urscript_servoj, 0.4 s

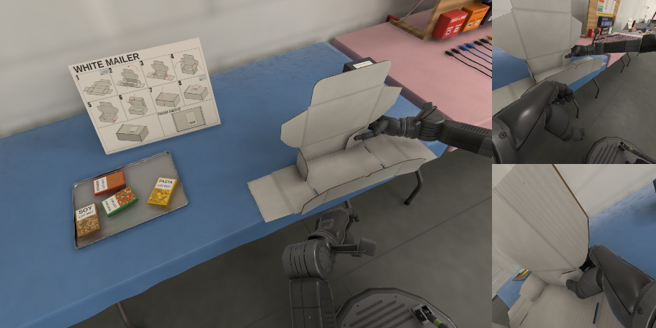R joints 41 23 -46 54 138 -37 -25, 598 -60 817, -5 97 -24, 99 7 7, 4, tips 14 32 124, 21 51 124, 5 50 125, -12 49 119, -28 87 110. L joints -10 40 -4 123 79 -60 0, 310 152 825, -23 -60 -76, -88 46 -9, 69, tips 15 -5 125, 21 -88 125, 4 -89 125, -13 -90 122, -28 -92 108. Torso joints 285. Base. Camera 141 470 1454, 60 -20 -77, -39 -92 -6
servoj([0.7178, 0.3980, -0.7946, 0.9392, 2.4050, -0.6473, -0.4293]) # right
rq_move(245) # right
set_thumb([0.014, 0.032, 0.124]) # right
set_index([0.021, 0.051, 0.124]) # right
set_middle([0.005, 0.050, 0.125]) # right
set_ring([-0.012, 0.049, 0.119]) # right
set_little([-0.028, 0.087, 0.110]) # right
servoj([-0.1732, 0.7049, -0.0641, 2.1382, 1.3827, -1.0391, 0.0023]) # left
rq_move(73) # left
set_thumb([0.015, -0.005, 0.125]) # left
set_index([0.021, -0.088, 0.125]) # left
set_middle([0.004, -0.089, 0.125]) # left
set_ring([-0.013, -0.090, 0.122]) # left
set_little([-0.028, -0.092, 0.108]) # left
set_torso([0.285])
set_base([0.000, 0.000, 0.0000])

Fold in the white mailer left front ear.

servoj([0.7156, 0.3951, -0.7964, 0.9354, 2.4025, -0.6475, -0.4331]) # right
rq_move(255) # right
set_thumb([0.007, 0.059, 0.112]) # right
set_index([0.020, 0.041, 0.121]) # right
set_middle([0.005, 0.036, 0.117]) # right
set_ring([-0.012, 0.046, 0.117]) # right
set_little([-0.028, 0.089, 0.110]) # right
servoj([-0.2385, 0.6960, 0.0649, 2.0054, 1.6030, -1.0371, 0.0242]) # left
rq_move(68) # left
set_thumb([0.015, -0.004, 0.124]) # left
set_index([0.021, -0.089, 0.125]) # left
set_little([-0.028, -0.092, 0.109]) # left
set_base([0.000, 0.000, -0.0003])
